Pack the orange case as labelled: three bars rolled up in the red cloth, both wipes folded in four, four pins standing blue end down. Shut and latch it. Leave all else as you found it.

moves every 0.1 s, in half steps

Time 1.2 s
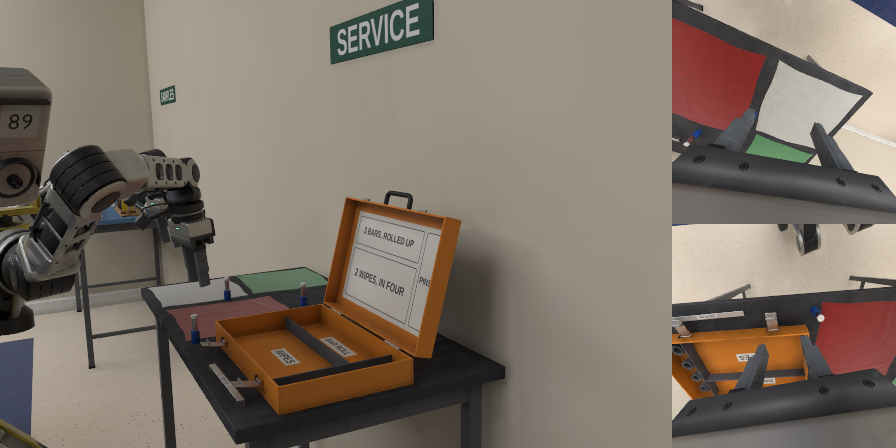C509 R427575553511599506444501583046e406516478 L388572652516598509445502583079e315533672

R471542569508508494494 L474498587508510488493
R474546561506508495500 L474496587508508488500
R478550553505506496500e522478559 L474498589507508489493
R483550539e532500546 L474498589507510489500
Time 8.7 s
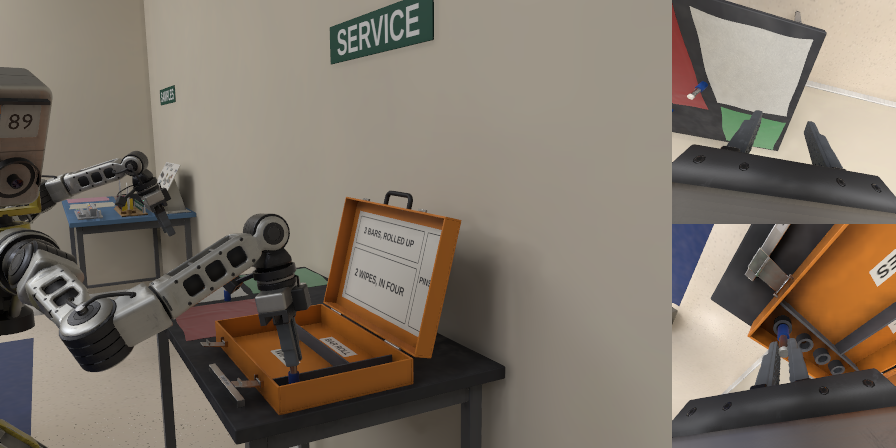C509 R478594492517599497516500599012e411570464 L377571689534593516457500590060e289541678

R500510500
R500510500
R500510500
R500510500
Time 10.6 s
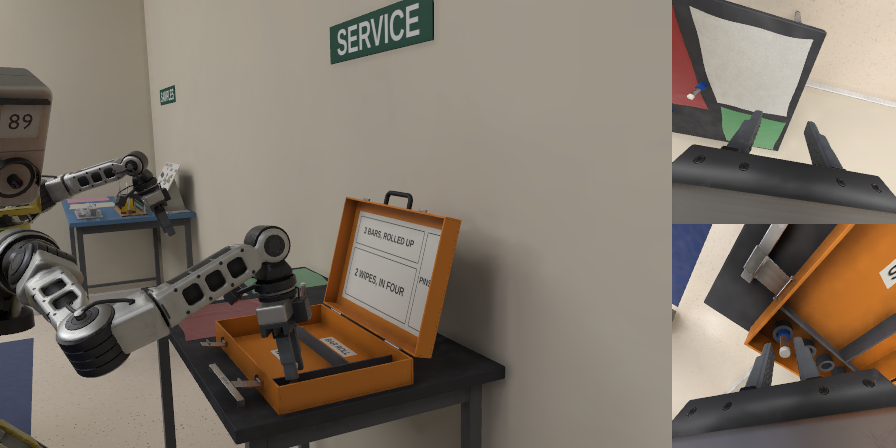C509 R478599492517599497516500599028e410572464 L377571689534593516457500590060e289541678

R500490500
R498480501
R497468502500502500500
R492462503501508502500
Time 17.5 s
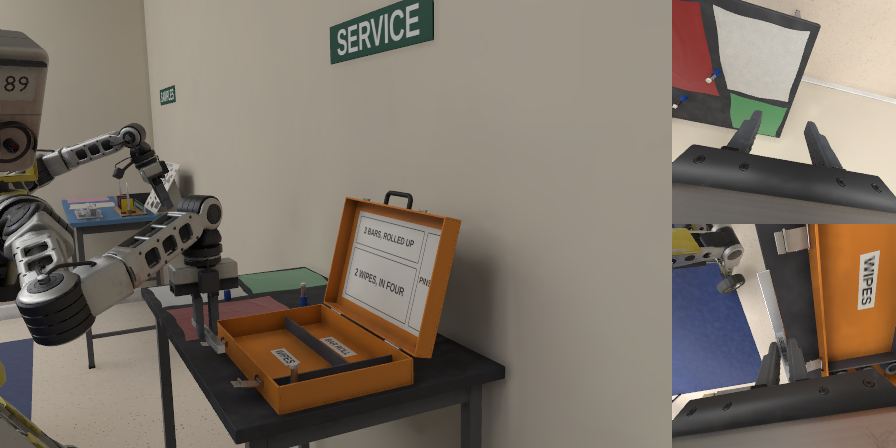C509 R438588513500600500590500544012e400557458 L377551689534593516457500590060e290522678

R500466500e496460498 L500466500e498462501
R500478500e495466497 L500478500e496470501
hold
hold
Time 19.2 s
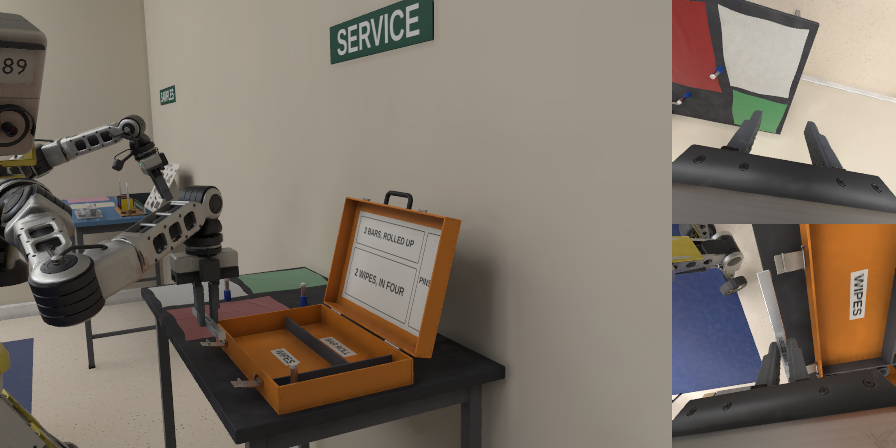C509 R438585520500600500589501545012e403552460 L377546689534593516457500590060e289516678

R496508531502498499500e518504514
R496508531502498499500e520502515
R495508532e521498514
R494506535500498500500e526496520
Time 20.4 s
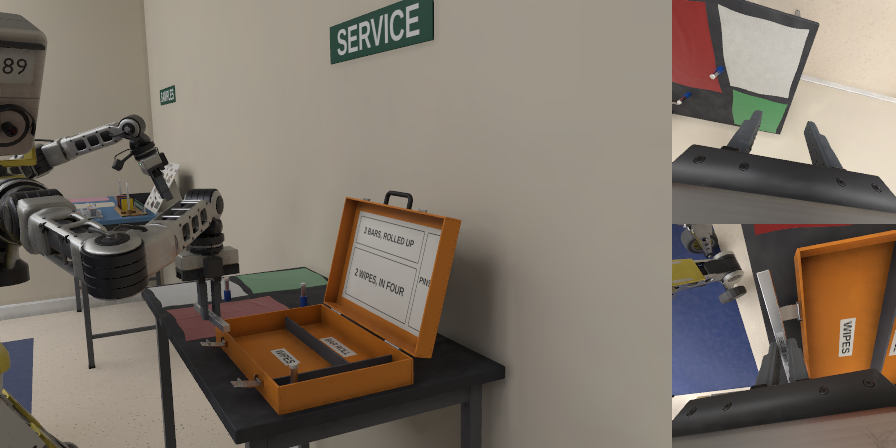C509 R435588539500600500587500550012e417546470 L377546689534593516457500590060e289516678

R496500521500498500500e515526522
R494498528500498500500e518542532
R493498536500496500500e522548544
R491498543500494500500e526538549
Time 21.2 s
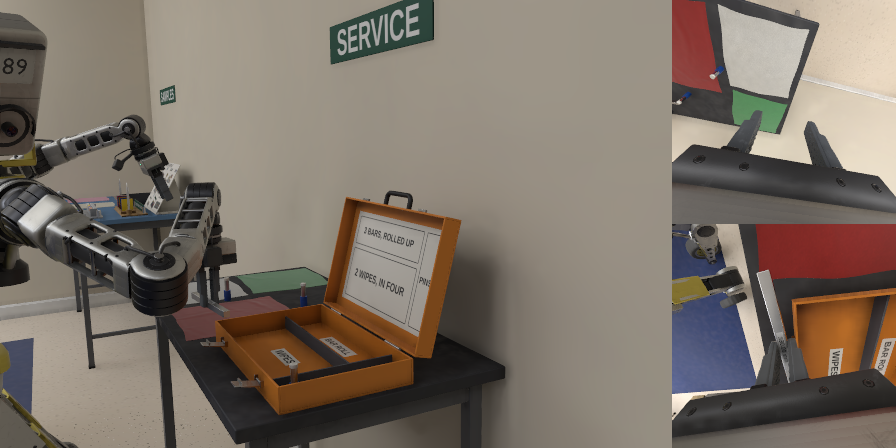C509 R431587556500600499584500554012e427558488 L377546689534593516457500590060e289516678

R495492527e518466514
R498492520e515462506
R498494514501502502500e512460499
R500494510e509462498
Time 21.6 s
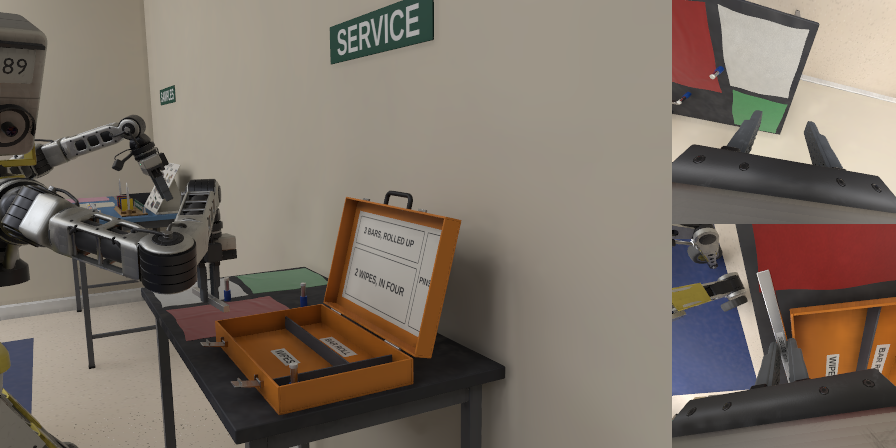C509 R430585560500600500585500553012e430550490 L377546689534593516457500590060e289516678

R502494506500504500500e506464495
R504494505500506500500e505466496
R504496502502506499500e502470499
R504496499500506500500e501472494
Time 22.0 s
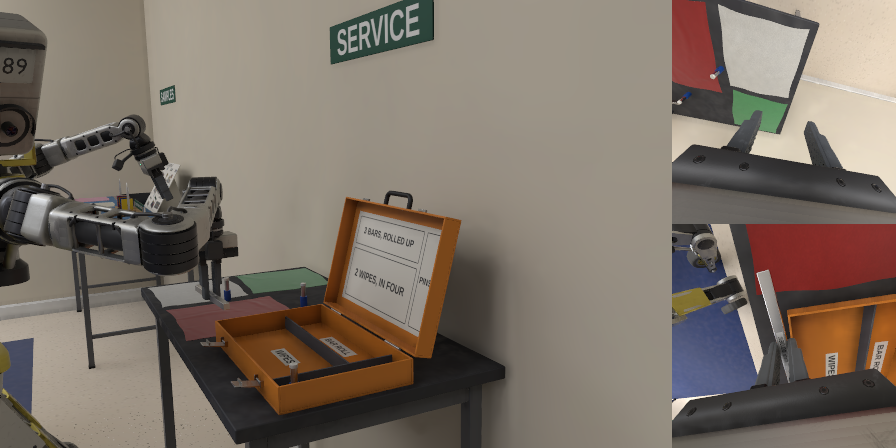C509 R431584561500600500587500550012e431543490 L377546689534593516457500590060e289516678

R506496498500506500500e500474497
R506496498e499480496
R505496496500504500500e499480496
R505496496500506500500e499480496
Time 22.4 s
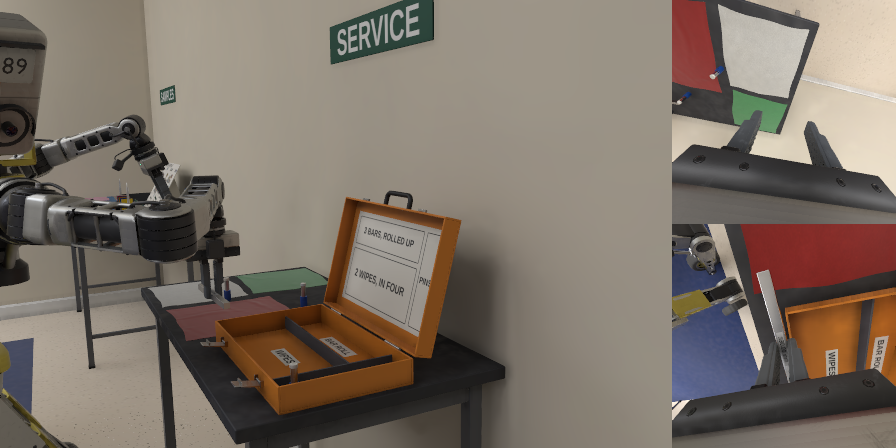C509 R432584560500600500589500546012e431538489 L377546689534593516457500590060e289516678

R506496498e499486496
R505496496500504500500e499488496
R503498498e499490496
R502498499500502500500e500494497
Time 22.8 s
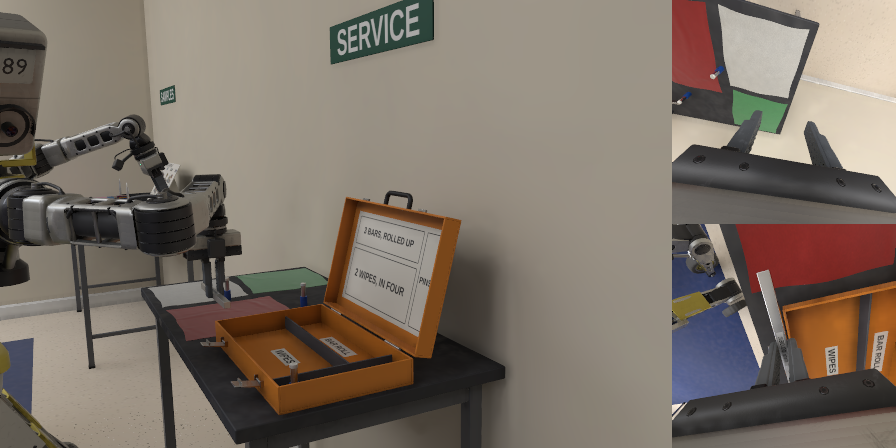C509 R433583560500600500590500544012e431535488 L377546689534593516457500590060e289516678

R502500499500502500500e499498498
Re502498499
hold
hold
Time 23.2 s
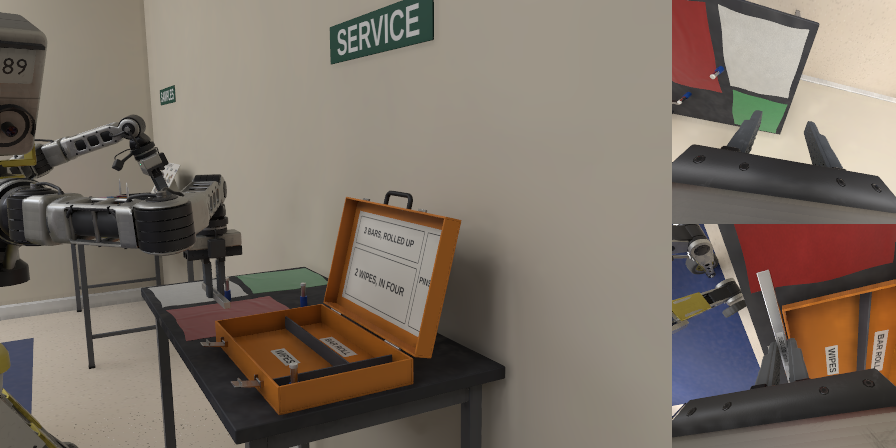C509 R434583559500600500590500543012e431534488 L377546689534593516457500590060e289516678

R496502508
R492504519
R486510537
R481514553
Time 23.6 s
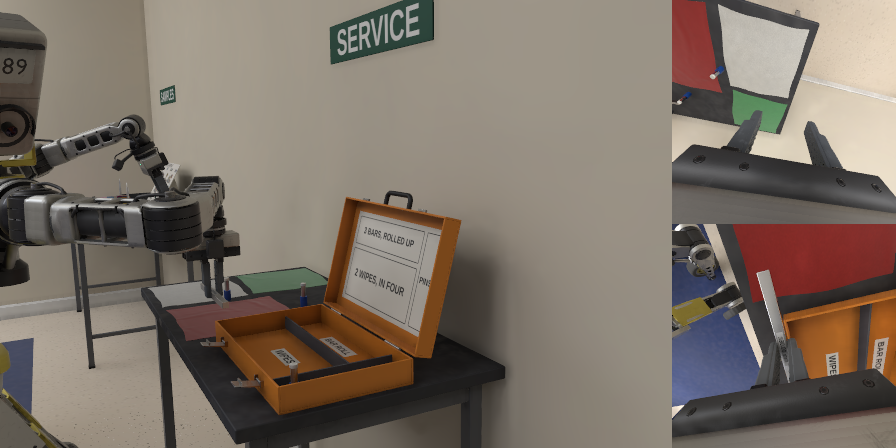C509 R431585565500600500590500543012e433535492 L377546689534593516457500590060e289516678

R475520571
R469522583
R469522586
R469522583
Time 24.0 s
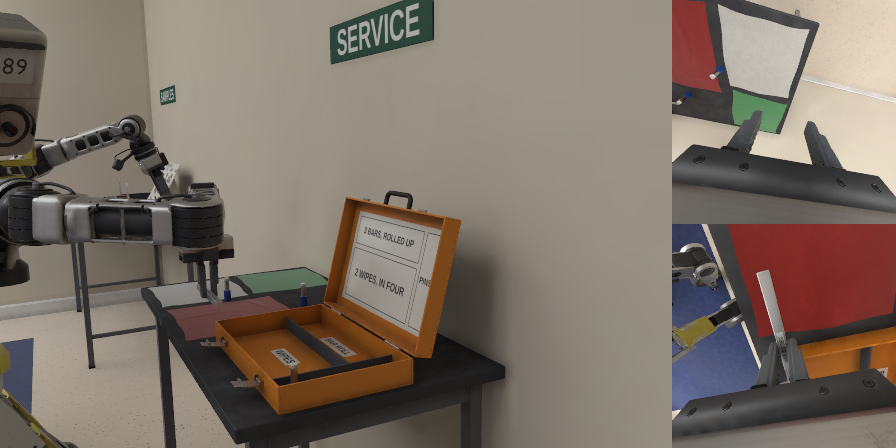C509 R425590583500600499590500543012e438537510 L377546689534593516457500590060e289516678

R469524583e508506588
R469526580
R471532576
R474542567
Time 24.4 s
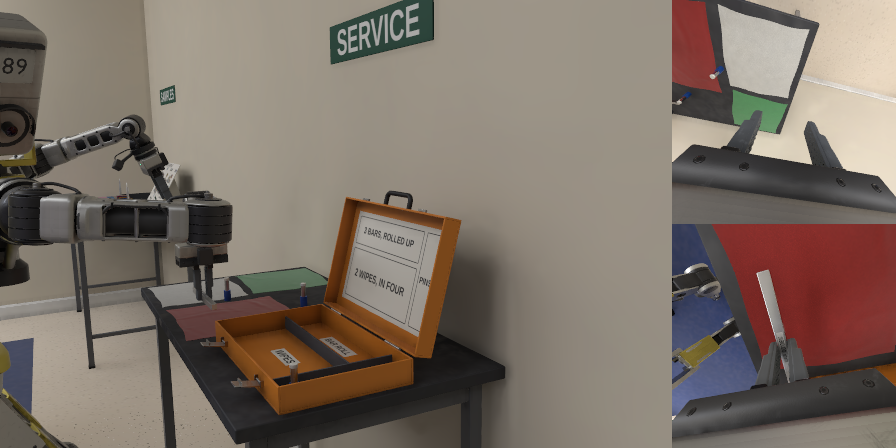C509 R418596600500600499590500543012e439540529 L377546689534593516457500590060e289516678

R480550552
R484552535
R491544520
R495532509
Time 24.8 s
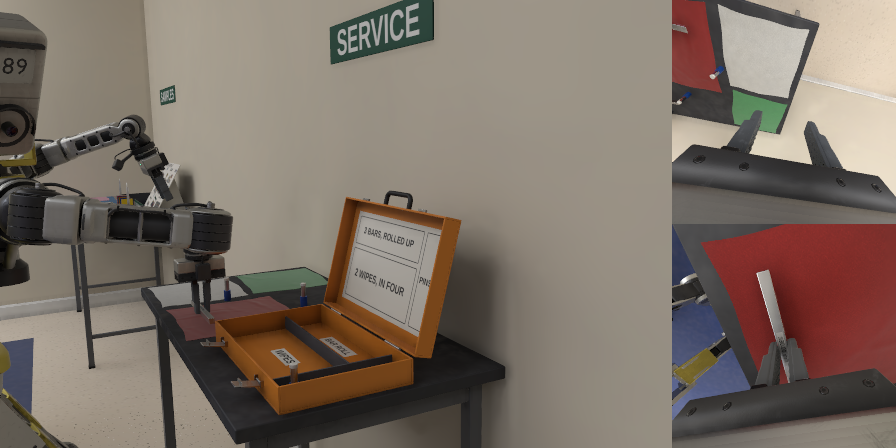C509 R415607606500600500590500543012e437545538 L377546689534593516457500590060e289516678

R498520504
R500510500
R502504499
hold
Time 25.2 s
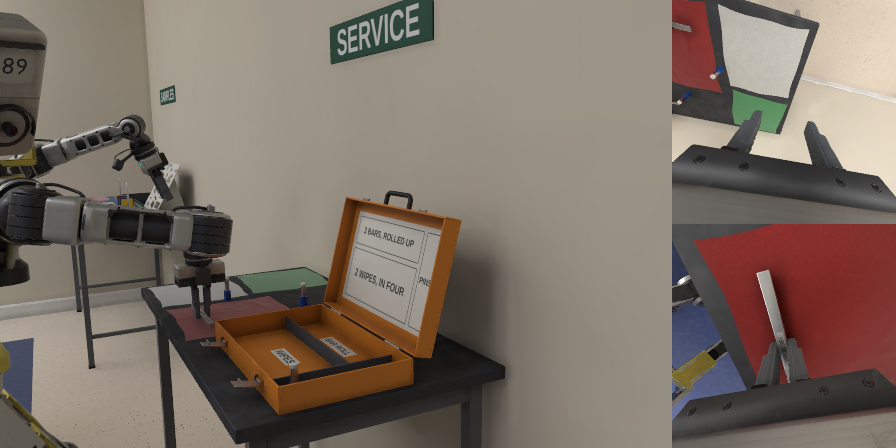C509 R415609607500600500590500543012e436547538 L377546689534593516457500590060e289516678

R500500500
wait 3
R500500500
R500504500
R500506500
R500506500
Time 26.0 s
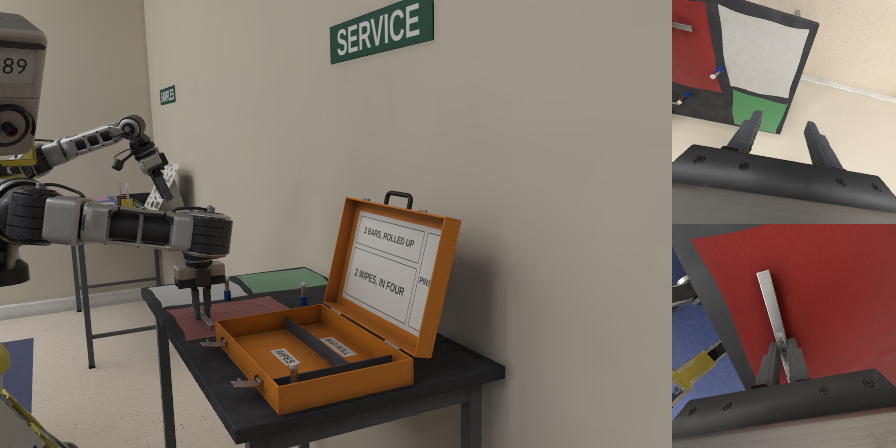C509 R415610607500600500590500543012e436547538 L377546689534593516457500590060e289516678

R500504500
hold
R500502500
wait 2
R500502500500500500510
R500500500500500500514
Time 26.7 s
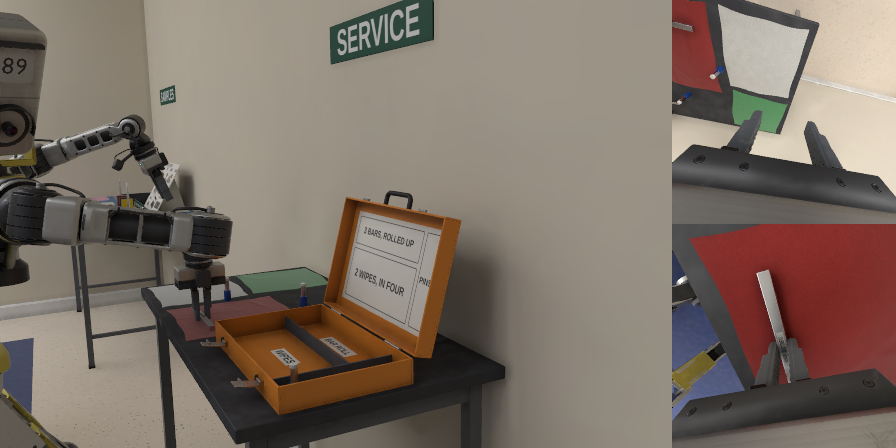C509 R415610607500600500590500543022e436547538 L377546689534593516457500590060e289516678

hold
R500496500
R500490500
R500482500
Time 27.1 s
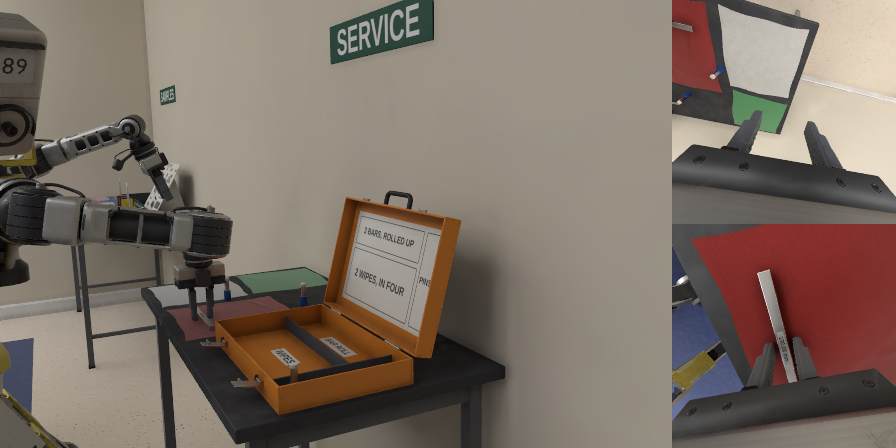C509 R415609607500600500590500543026e436547538 L377546689534593516457500590060e289516678

R501468504500498500500
R502454509500494500500
R502452519500488500500
R502456529500482500504
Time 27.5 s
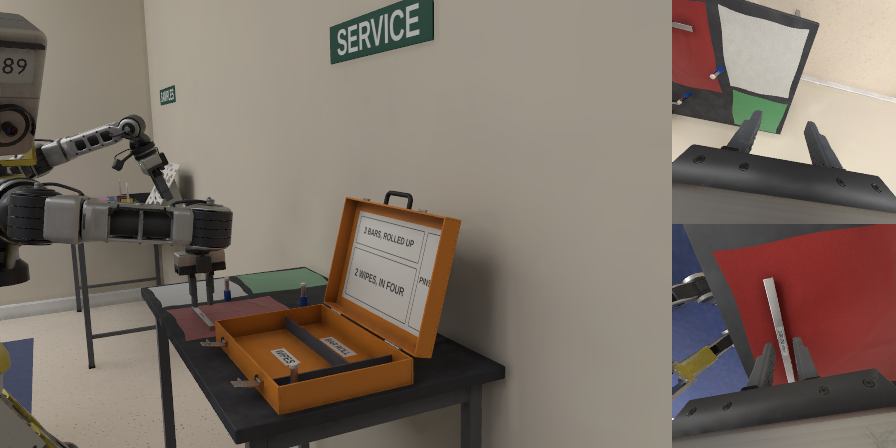C509 R416601609500600500588500547026e437543540 L377546689534593516457500590060e289516678

R505466539500476500500
R508474545500472500500
R507478548500470500500
R506478549500468500503
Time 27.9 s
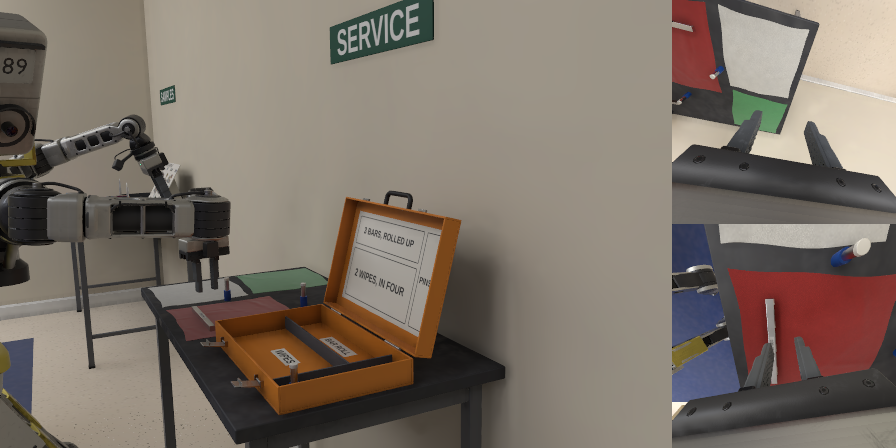C509 R417594618500600500577500564030e434540548 L377546689534593516457500590060e289516678

R507478551500468500500
R508478552500468500500
R507480551500468500500
R507484551502468499503
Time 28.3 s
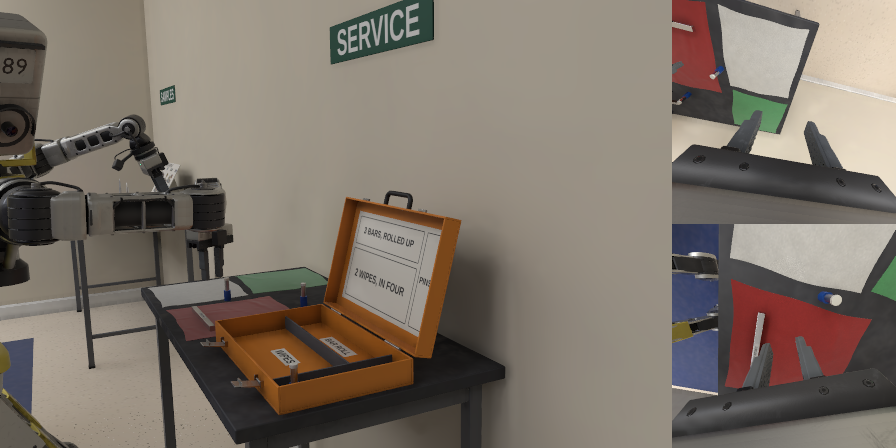C509 R418590629500600499559501581033e430537558 L377546689534593516457500590060e289516678

R511488555502470499500
R512494557500470500500
R513502558500470500500
R515510557502470499500
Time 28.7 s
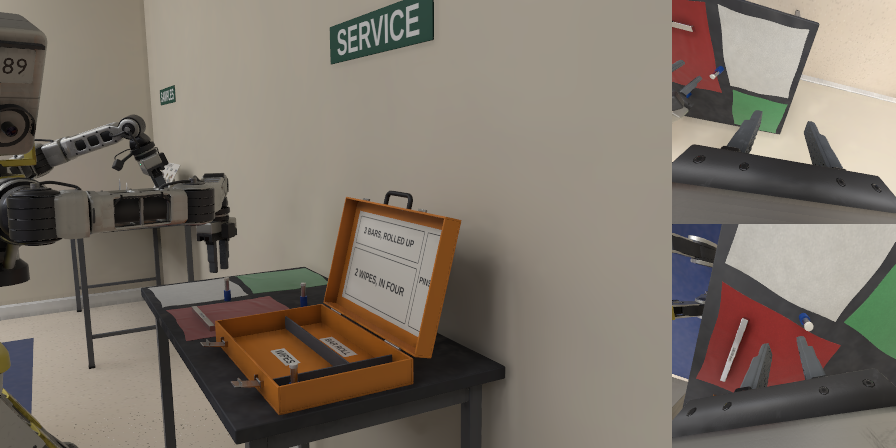C509 R421588641499600499539501592036e422536569 L377546689534593516457500590060e289516678

R513516548502476499500
R509520537502482499500
R506518523502490499500
R503514510500496500500
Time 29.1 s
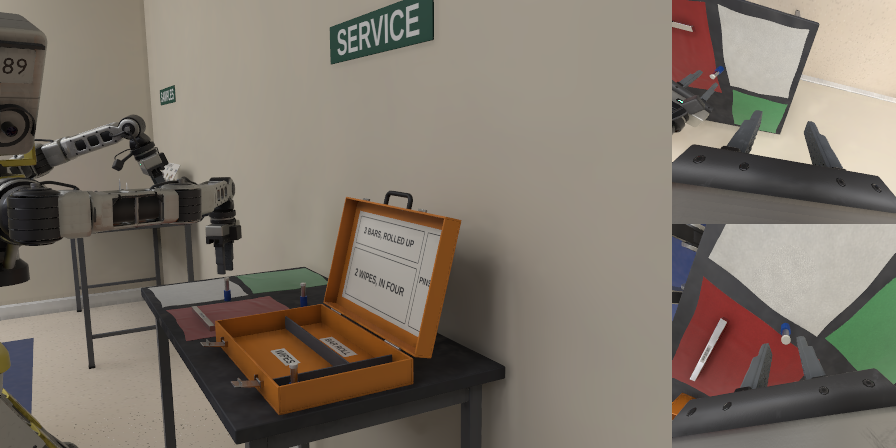C509 R423592649500600500526500597036e414537578 L377546689534593516457500590060e289516678

R501508504500498500500
hold
hold
hold
R502502499
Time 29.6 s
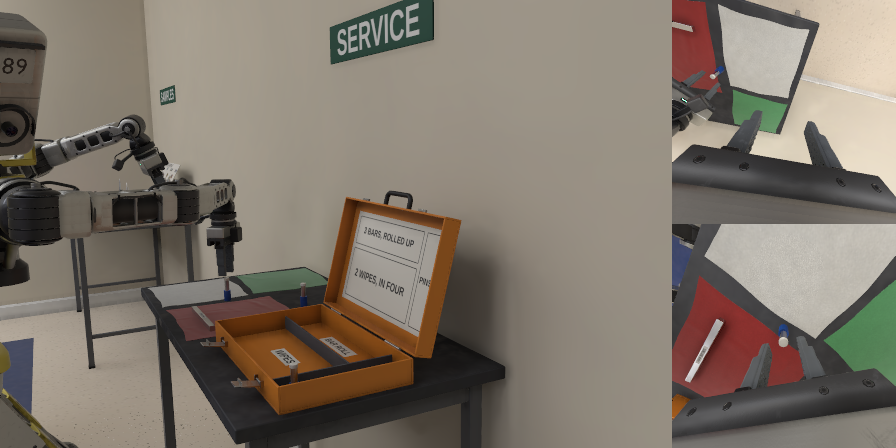C509 R423593650500600500525500597036e413537579 L377546689534593516457500590060e289516678

R502508499500500500495
R499516498
R499522498500500500495
R500524500
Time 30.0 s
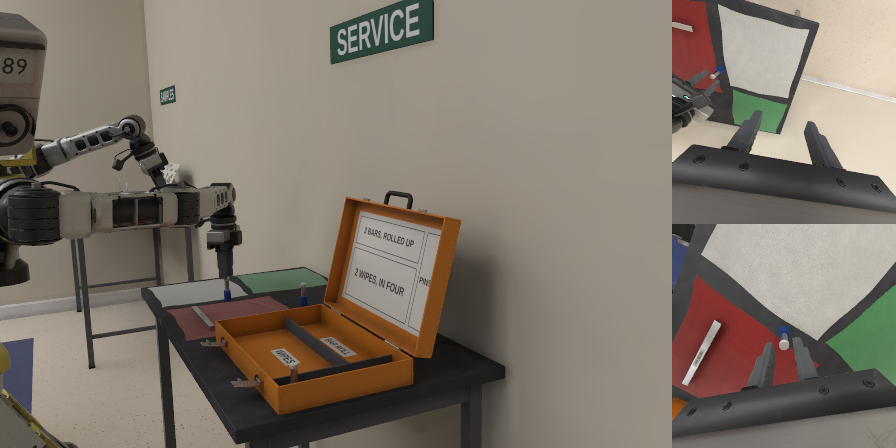C509 R423596650500600500525500597026e413539578 L377546689534593516457500590060e289516678

R500524500
R500516500
R500510500
hold
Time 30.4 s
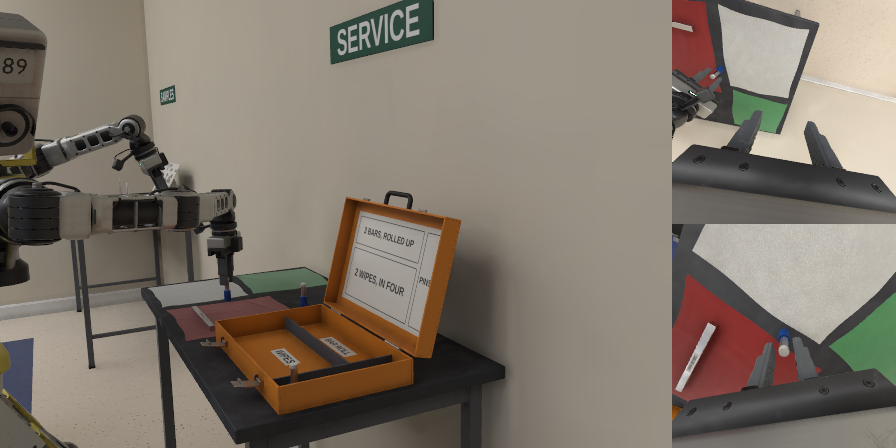C509 R423600650500600500525500597026e413541578 L377546689534593516457500590060e289516678

R500502500
R500500500500500500474
hold
hold
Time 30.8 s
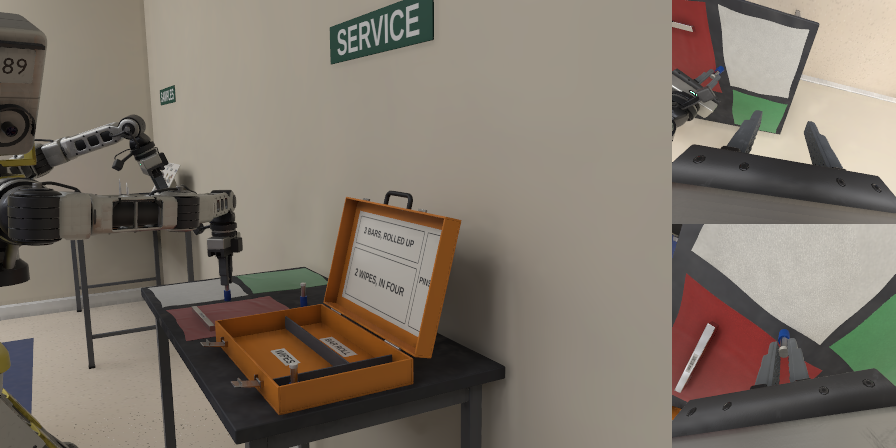C509 R423600650500600500525500597012e413541578 L377546689534593516457500590060e289516678

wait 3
R502492499
R503484495
R507472487
R510464477
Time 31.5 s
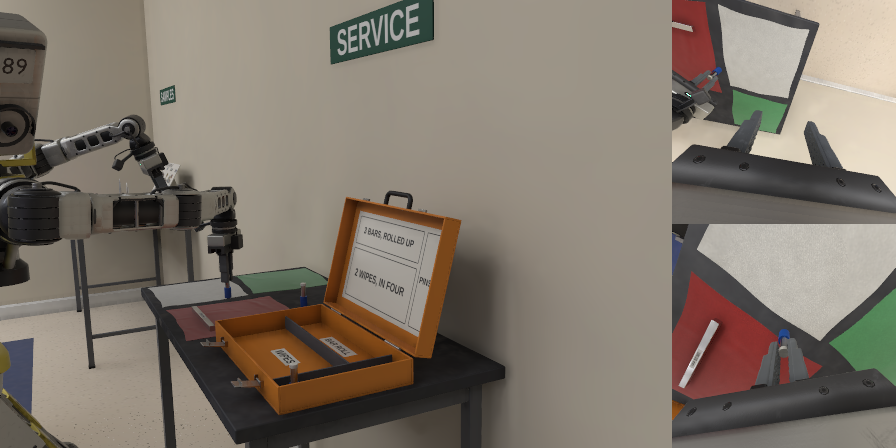C509 R423597648500600500525500597012e415539577 L377546689534593516457500590060e289516678

R517460461
R525460445
R531468430
R534476420
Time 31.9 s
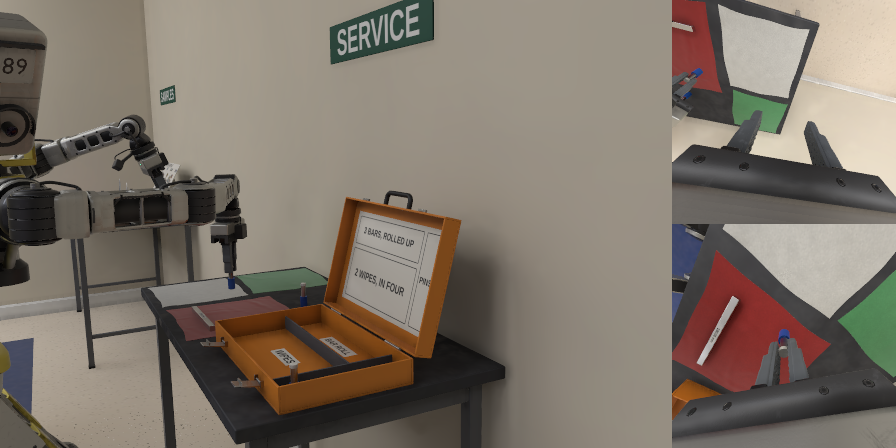C509 R428588637500600500525500597012e426536565 L377546689534593516457500590060e289516678

R536482413
R539484411
R539486408
R539486408
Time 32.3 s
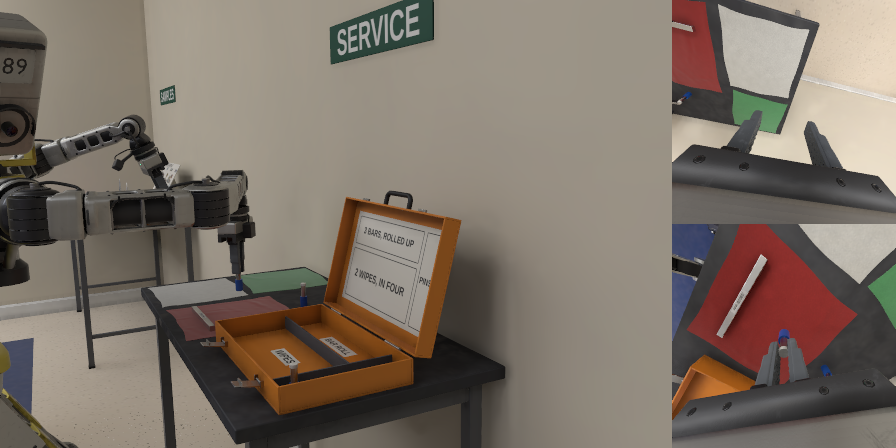C509 R437585618500600500525500597012e435534546 L377546689534593516457500590060e289516678

R539486411
R539488411500502500500
R539492411
R540494409498502501500
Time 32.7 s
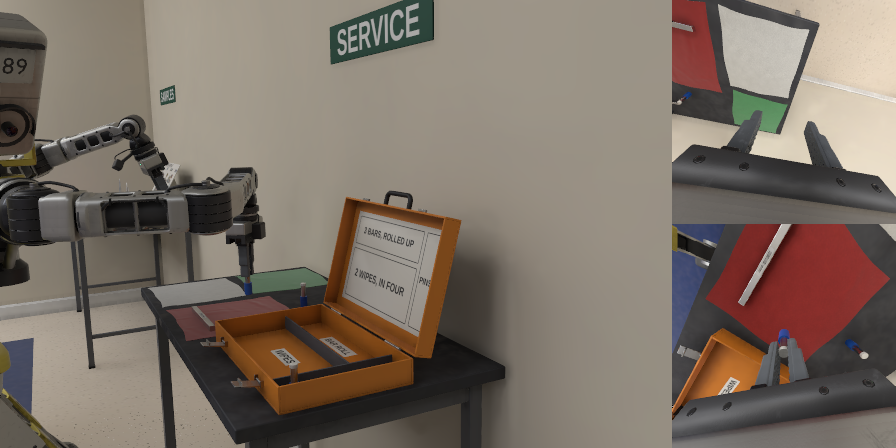C509 R445582598500600501526499597012e439534526 L377546689534593516457500590060e289516678

R540496409498504501500
R539498411
R539498411499504498500
R540498409499506498500
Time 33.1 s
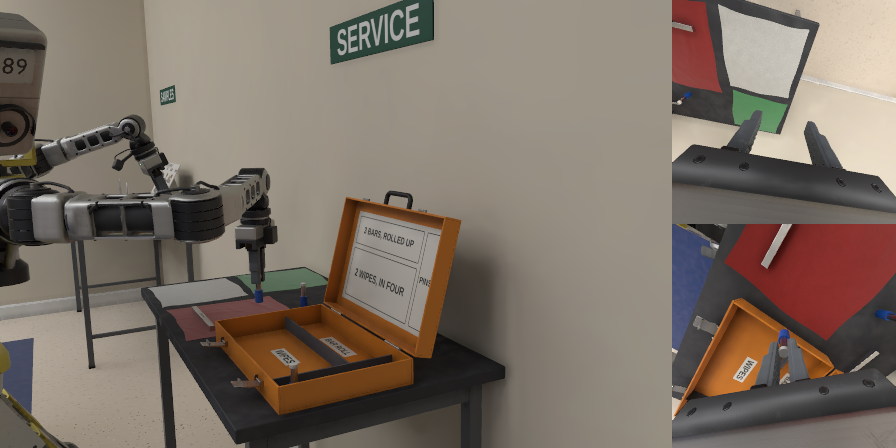C509 R454582579500600500528500596012e438534509 L377546689534593516457500590060e289516678

R542500408498506501500
R542500408498504501500
R540500409500504500500
R540500412500506500500
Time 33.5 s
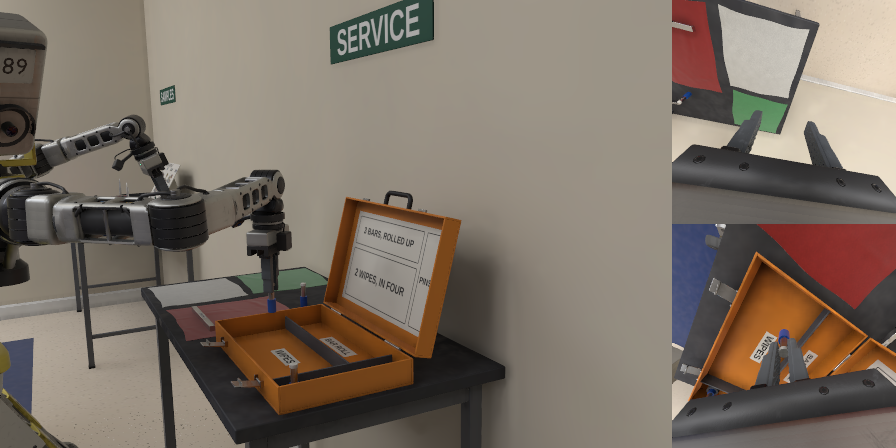C509 R463582559500600500532500595012e434535493 L377546689534593516457500590060e289516678

R540500412
R540498409500504500500
R540498409499506498500
R539498411
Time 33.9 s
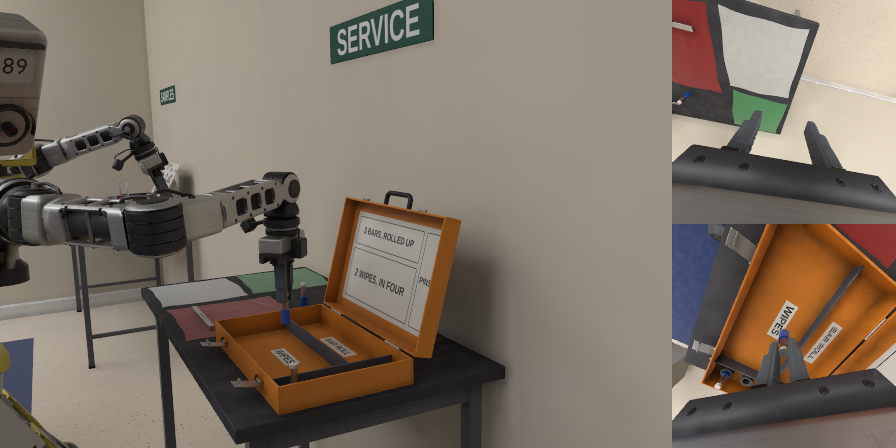C509 R472582539500600500535500594012e428534483 L377546689534593516457500590060e289516678

R539500411500504500500
R542500408500506500500
R542500408
R540500409499504498500
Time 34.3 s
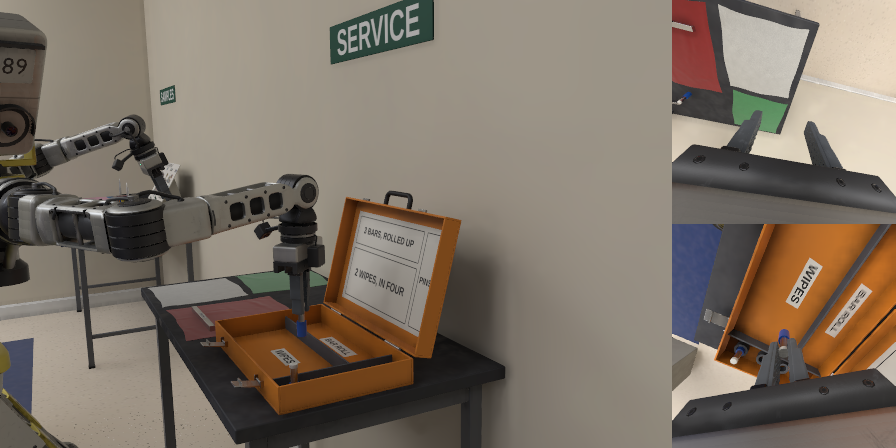C509 R481582520500600501538500592012e424534476 L377546689534593516457500590060e289516678

R537506415499504498500
R534514424500504500500
R530524438500504500500
R523532451
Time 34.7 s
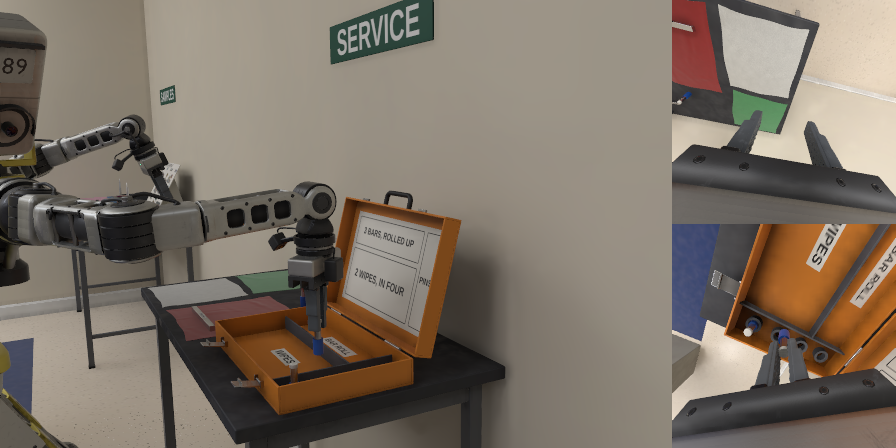C509 R488585503500600501541499591012e422535475 L377546689534593516457500590060e289516678

R515534468
R506532482
R503522495
R502512499
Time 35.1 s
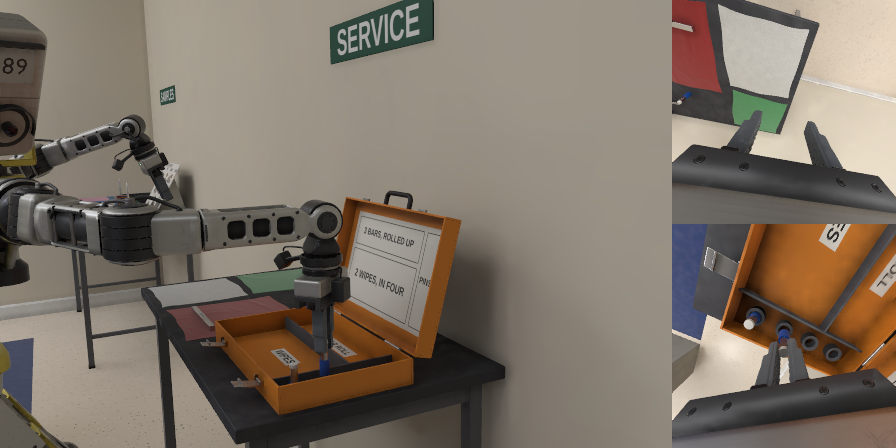C509 R491591498500600500541500591012e422535475 L377546689534593516457500590060e289516678

R500506500
R500502500
hold
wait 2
R498502501
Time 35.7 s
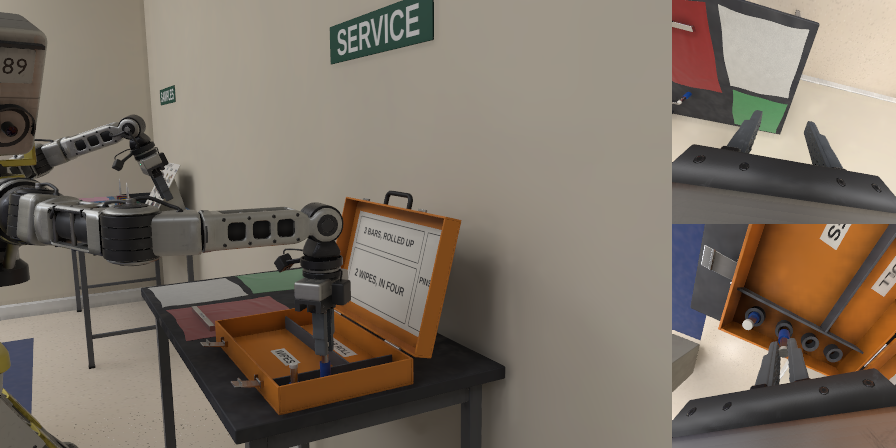C509 R491592498500600500541500591012e422536475 L377546689534593516457500590060e289516678

R498506501
R497510500
R497512500
R500512500
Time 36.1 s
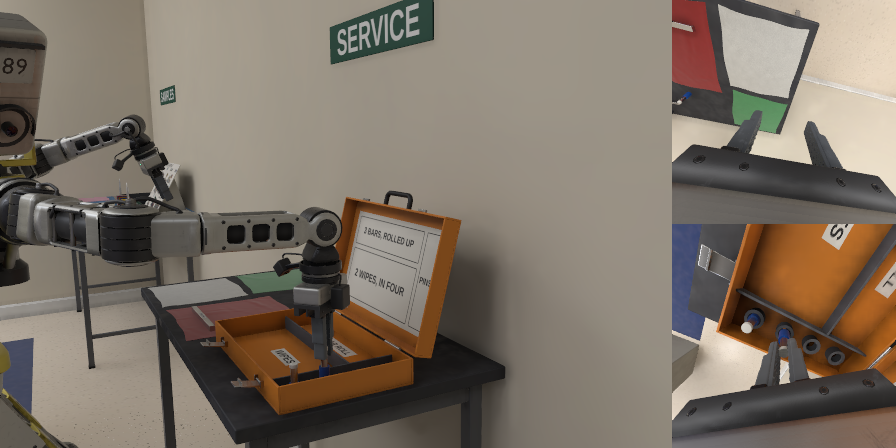C509 R490594498500600500541500591012e422536474 L377546689534593516457500590060e289516678

R500510500
R500510500
R500510500
R500512500
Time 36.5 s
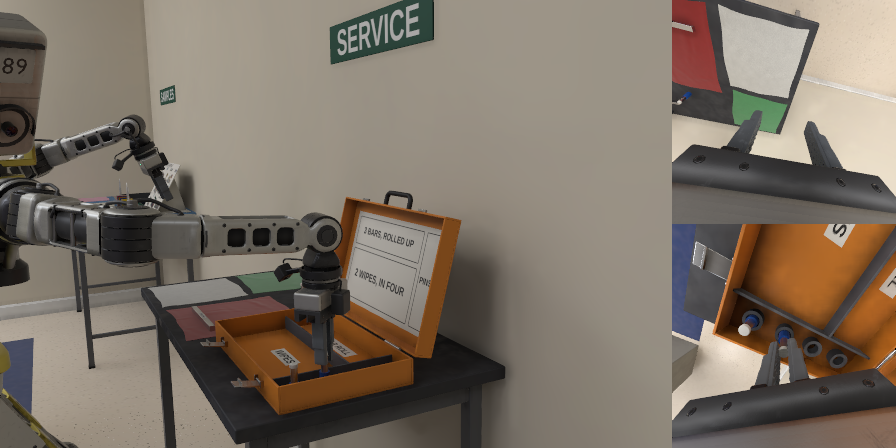C509 R490596498500600500541500591012e422536474 L377546689534593516457500590060e289516678

R500512500
R500510500
R500508500
hold
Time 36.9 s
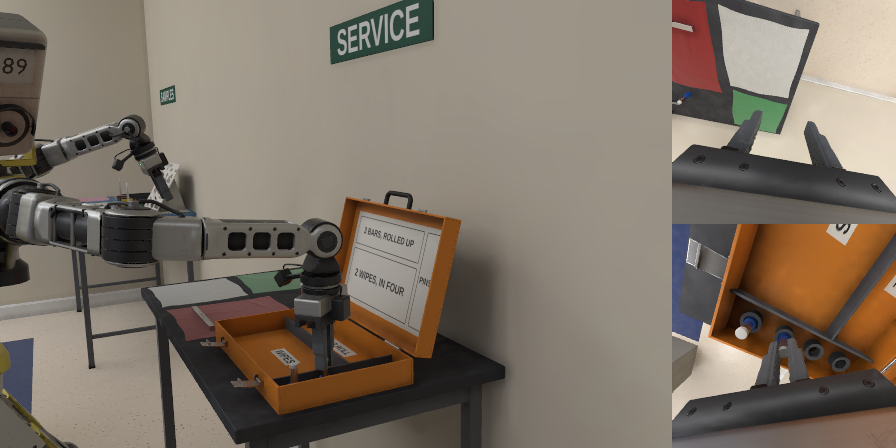C509 R490599498500600500541500591012e422536475 L377546689534593516457500590060e289516678

hold
R500500500500500500510 L503498498499498498500
R500500500500500500516 L508496491496496498500
L518494484492492496500
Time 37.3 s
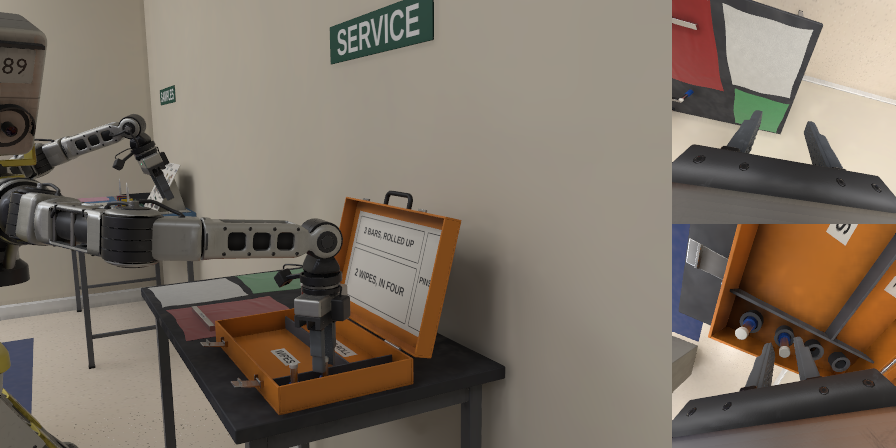C509 R490599498500600500541500591028e422536475 L378545687534593515455502589060e290516678

L526492475488488494497
R500492500 L535490467482482494500
R500480500 L542486459479478493500
R499460498 L546484456478478492500
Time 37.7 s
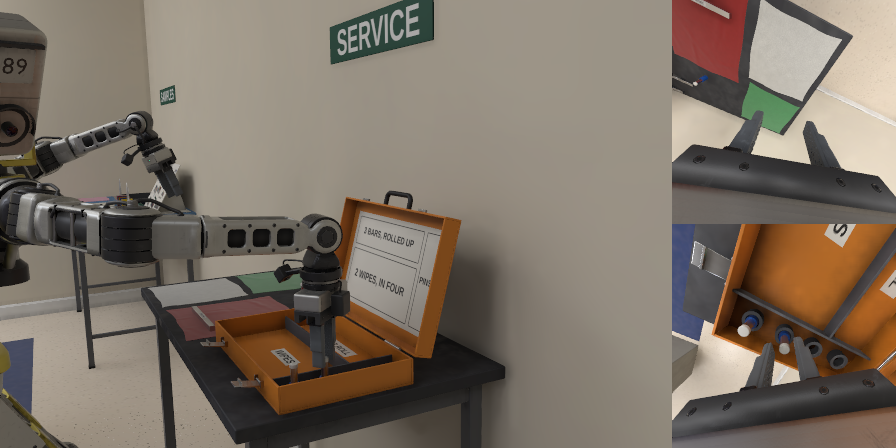C509 R490595498500600500541500591028e422536474 L386543680537592508443516581057e296515678

R496444498500500500506 L548484452477476490497
R492434496 L548484452477476490500
R491436495 L550484453477476490500
R492454496 L551484452477476490500
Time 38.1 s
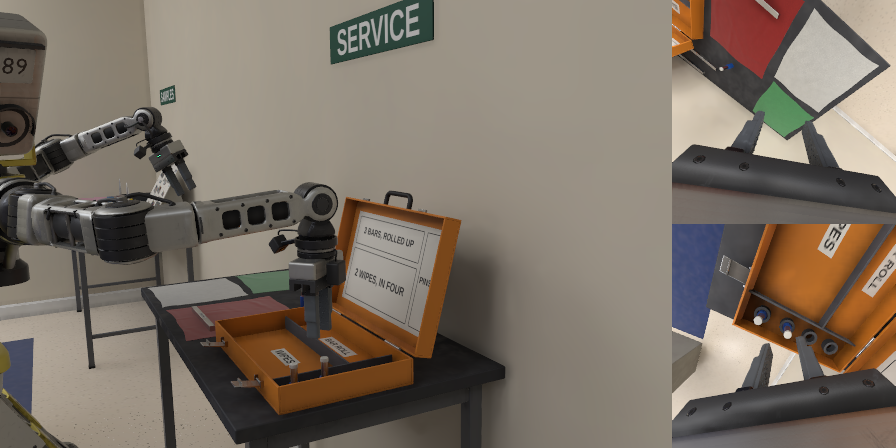C509 R489582498500600500541499591034e421534473 L397539670543590499432533565054e304514676

R493474498 L550484450477476490496e533488490
R497490500 L548484452477476490500
L550482453479476489500
R500500500 L550484453477476490500
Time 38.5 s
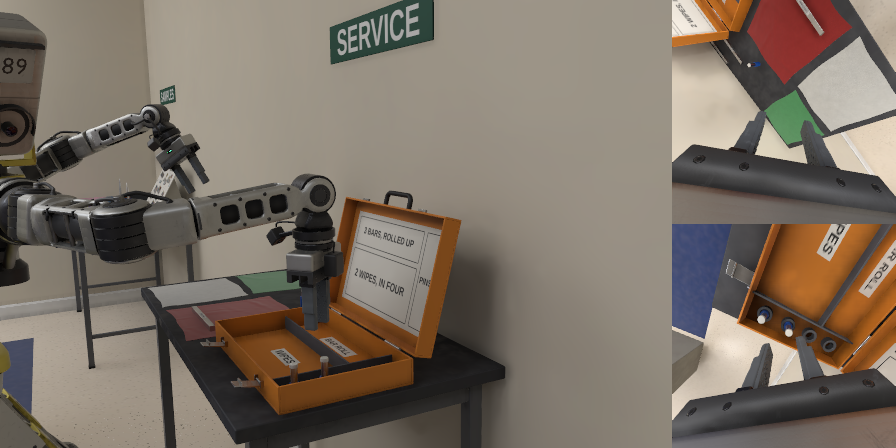C509 R488580497500600500541500591034e421534473 L408536659551586493424548544050e312512674

L551484452476476489496
R500500500 L548484452476476489500
L550484453477476490500
L550484453477476490500
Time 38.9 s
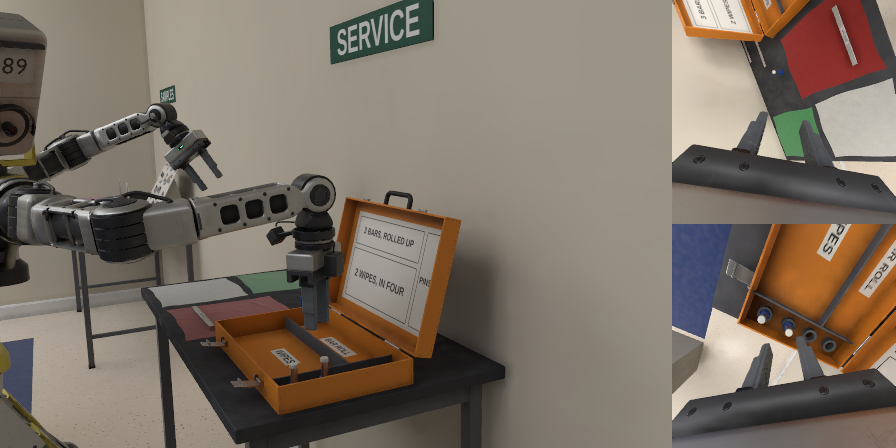C509 R488580497500600500541500591034e421534473 L419532649558580488422560520046e319511671

L550484450477476490497
L548482452477476490500
L550482453479476489500e529486479
L550482453479474489500
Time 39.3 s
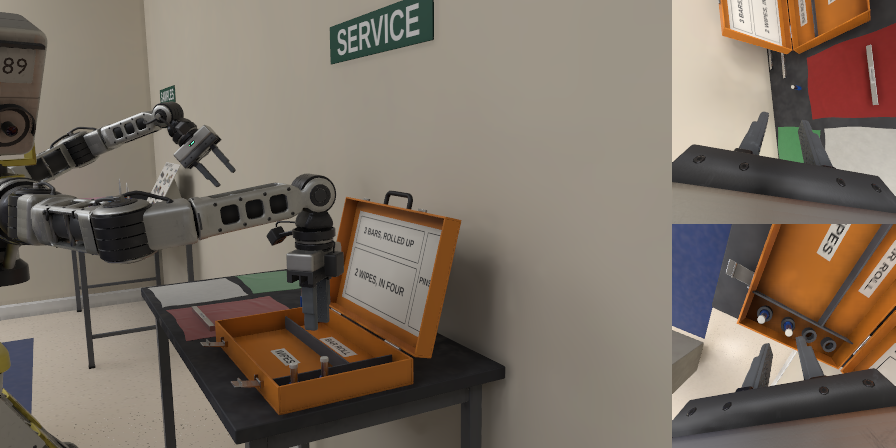C509 R488580497500600500541500591034e421534473 L430529638567573486426567496043e326509667

L548484452477474490496
L548484452477476490500
L550484453477476490500
L550484453476476489500
